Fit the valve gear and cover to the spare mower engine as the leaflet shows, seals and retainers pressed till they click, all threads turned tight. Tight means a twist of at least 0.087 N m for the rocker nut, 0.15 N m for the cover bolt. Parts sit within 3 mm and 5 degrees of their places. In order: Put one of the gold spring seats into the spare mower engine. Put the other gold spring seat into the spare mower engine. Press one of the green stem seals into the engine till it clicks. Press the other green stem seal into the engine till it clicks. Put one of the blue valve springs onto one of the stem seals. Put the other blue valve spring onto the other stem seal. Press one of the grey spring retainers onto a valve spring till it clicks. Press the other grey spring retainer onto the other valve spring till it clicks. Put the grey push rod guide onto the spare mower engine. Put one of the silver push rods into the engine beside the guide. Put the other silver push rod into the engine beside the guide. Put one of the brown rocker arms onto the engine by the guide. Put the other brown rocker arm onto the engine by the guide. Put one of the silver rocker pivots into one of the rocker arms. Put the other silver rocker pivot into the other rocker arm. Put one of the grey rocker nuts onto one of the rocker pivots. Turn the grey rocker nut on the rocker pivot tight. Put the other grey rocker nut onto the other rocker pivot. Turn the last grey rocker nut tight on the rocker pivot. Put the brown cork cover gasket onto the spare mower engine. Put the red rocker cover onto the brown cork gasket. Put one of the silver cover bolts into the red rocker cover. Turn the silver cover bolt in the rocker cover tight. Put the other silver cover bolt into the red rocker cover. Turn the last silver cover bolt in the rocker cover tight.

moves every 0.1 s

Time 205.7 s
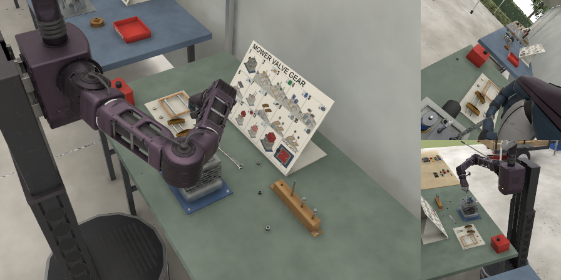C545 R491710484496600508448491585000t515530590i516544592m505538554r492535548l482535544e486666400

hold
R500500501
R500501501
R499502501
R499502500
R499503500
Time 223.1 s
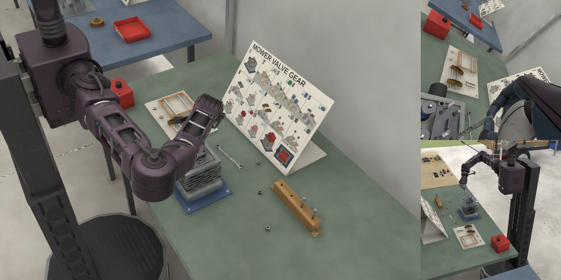C545 R497709474502600508498492600000t515531590i516545592m506538554r492535549l482534544e472661387

hold
R499502501
R499503501
R499504501
R500503501
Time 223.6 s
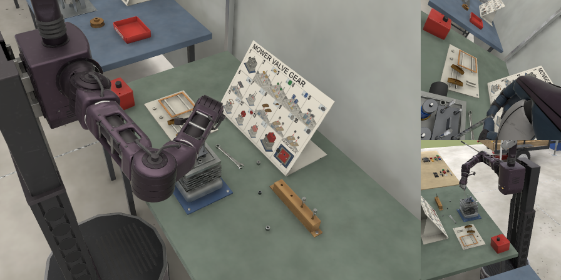C545 R497711474502600508498492600000t515531590i516545592m506538554r492535549l482534544e472661387

R500503501
R499502501
hold
hold
hold
R500504500
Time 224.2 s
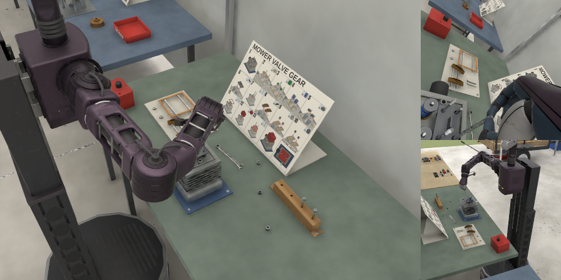C545 R497712474502600508498492600000t515531590i516545592m506538554r492535549l482534544e472661388

R501508500501500501500
R500514500
R500518501
R499522501
R499522501
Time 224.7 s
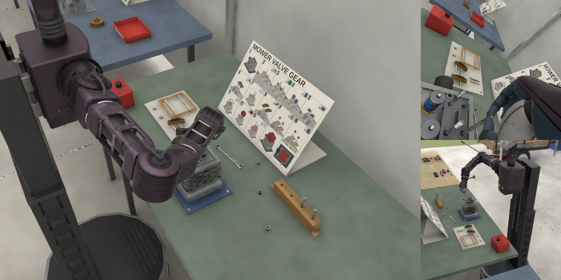C545 R497720474501600509498491600000t515531590i516545592m506538554r492535549l482534544e473662388

R499522501
R499521501
R499519501
R500516501
R500513501
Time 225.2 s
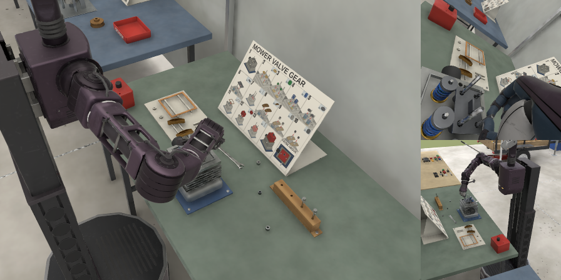C545 R497729474501600509498491600000t515531590i516545592m506538554r492535549l482534544e475665390

R500509501
R499507501
R499504501
R499502501
hold
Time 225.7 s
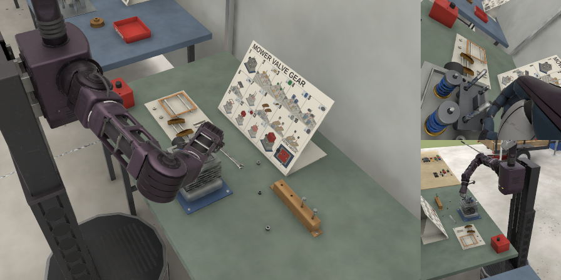C545 R497732474501600509498491600000t515531590i516545592m506538554r492535549l482534544e475666390

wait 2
Rt500502499i500498499
Rt500501500i500499500
Rt500498500i500502500
Rt500496500i499504500
Rt500495501i499505500
Rt500496500i499506500m500500501r500500501l500500501
Rt500499500m500499504l500498502
Rm500499506r500500502l501498503
